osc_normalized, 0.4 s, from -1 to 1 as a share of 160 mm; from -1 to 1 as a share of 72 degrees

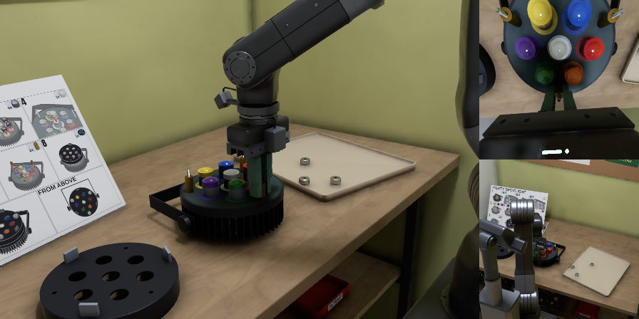R 432 109 90, 0 0 -100, 0 -100 0, 14. Base. Camera -49 677 414, 64 -69 -34, -74 -67 -4

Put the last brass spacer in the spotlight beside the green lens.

[-0.001, 0.003, -0.012, 0.000, 0.000, 0.000, 0.53, 0.000, 0.000, 0.000]
